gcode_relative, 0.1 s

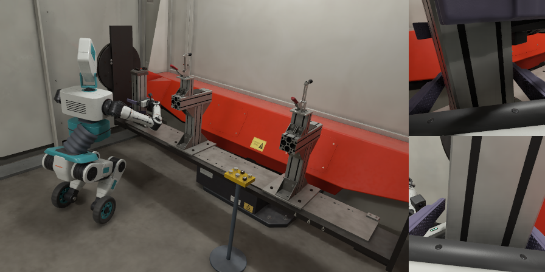R 586 -11 224, 18 98 1, 98 -18 0, 128. L 608 -83 133, 70 -72 2, -72 -70 0, 128. Base. Camera -1538 -1502 1043, 85 33 -41, 39 -92 7

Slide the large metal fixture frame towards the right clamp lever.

T1 G91 G1 X-0.9 Y0.3 Z0.0
T2 G91 G1 X-0.9 Y0.3 Z0.1 A-0.1 B-0.1 C0.2 S128.0
